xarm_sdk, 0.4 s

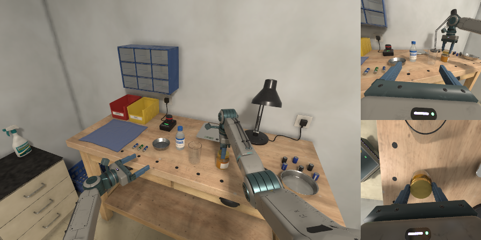R 735 -514 94, 1 0 -100, 86 -51 1, 56. L 798 -103 115, 38 -93 0, -93 -38 0, 100. Camera 141 -36 676, 82 -33 -47, -38 -93 0
right.set_servo_cartesian([734.7, -513.9, 94.1, 179.6, -0.1, 59.5])
right.set_gripper_position(433)
left.set_servo_cartesian([797.5, -103.0, 115.3, 30.0, -89.9, 82.1])
left.set_gripper_position(774)

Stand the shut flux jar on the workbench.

right.set_servo_cartesian([734.4, -514.2, 93.0, 179.8, -0.4, 59.5])
right.set_gripper_position(658)
left.set_servo_cartesian([797.5, -103.1, 115.3, 29.7, -89.9, 82.4])
